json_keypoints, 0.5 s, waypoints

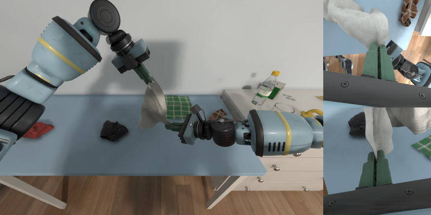R 536 -30 947, 45 81 -38, 89 -44 11, 2. L 597 50 1130, 9 -48 -87, -3 -88 48, 2. Base. Head 0 40. Camera 191 0 1340, 77 0 -64, 0 -100 0
{"right": {"points": [482.2, -127.0, 992.1, 526.7, -25.3, 945.3, 546.0, -35.0, 947.7]}, "left": {"points": [586.5, 107.4, 1235.0, 596.9, 40.2, 1135.4, 597.6, 59.5, 1125.0]}, "base": [0.0, 0.0, 0.000], "head": [0.001, 0.698]}

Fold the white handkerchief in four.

{"right": {"points": [496.1, -152.1, 1032.7, 531.3, -58.7, 965.3, 550.2, -66.0, 968.2]}, "left": {"points": [579.3, 127.5, 1224.7, 593.5, 62.3, 1124.5, 587.1, 78.9, 1114.8]}}
